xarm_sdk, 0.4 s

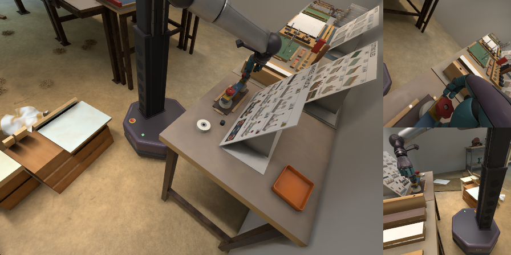R 445 177 920, 0 0 -100, -53 85 0, 54, tips 15 13 124, 23 81 126, 6 81 125, -10 40 66, -22 39 60. Base. Camera 794 -558 1412, -39 49 -78, 62 76 17
arm.set_servo_cartesian([445.2, 176.5, 919.5, -180.0, 0.0, -148.0])
arm.set_gripper_position(474)
arm.move_thumb(15.2, 12.6, 124.4)
arm.move_index(23.5, 81.2, 125.7)
arm.move_middle(6.2, 81.1, 124.8)
arm.move_ring(-10.0, 40.3, 65.7)
arm.move_little(-21.6, 38.9, 59.7)
base.move(0.0, 0.0, 0.0)

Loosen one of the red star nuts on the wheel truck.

arm.set_servo_cartesian([445.8, 176.1, 918.7, -179.9, 0.0, -148.0])
arm.set_gripper_position(336)
arm.move_thumb(15.2, 24.6, 124.4)
arm.move_index(23.5, 69.2, 125.8)
arm.move_middle(6.2, 70.1, 125.8)
arm.move_ring(-10.0, 40.3, 65.5)
arm.move_little(-21.4, 38.8, 59.7)
base.move(-0.1, 0.0, 0.0)
